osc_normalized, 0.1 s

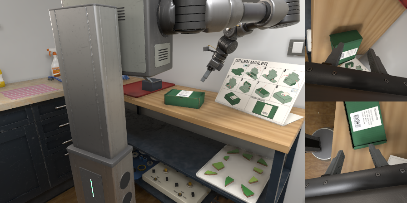R 519 -202 184, 1 50 -86, 100 5 4, 60. L 508 125 163, 54 -40 -74, 82 4 57, 58. Base. Camera -566 -477 429, 82 46 -33, 48 -88 -3

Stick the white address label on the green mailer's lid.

[-0.001, -0.028, 0.014, 0.015, -0.001, 0.000, -0.09, 0.000, 0.009, 0.006, 0.000, 0.000, 0.000, -0.06, 0.000, 0.000, 0.000]
